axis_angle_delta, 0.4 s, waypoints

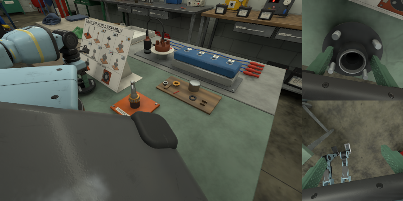R 444 -297 315, 0 0 -100, 0 -100 0, 110. L 65 746 47, -1 0 -100, 50 -86 -1, 76. Base. Head 67 42. Camera 166 77 438, 29 69 -67, 92 -39 0

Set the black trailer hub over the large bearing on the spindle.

left position: 0.0 0.0 -0.3; rotation: -0.84 -0.17 -0.51 0.4; gripper: 3.6
base: 0.0 0.1 0.0
